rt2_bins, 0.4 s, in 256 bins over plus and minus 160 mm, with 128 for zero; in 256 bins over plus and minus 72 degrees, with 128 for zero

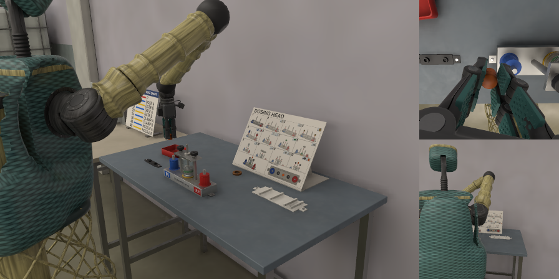R 663 -77 186, 0 0 -100, -66 -75 0, 18. Base. Camera -678 -1042 668, 83 47 -30, 48 -88 -4

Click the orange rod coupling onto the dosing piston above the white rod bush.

0 91 66 149 128 128 130 233 128 128 128
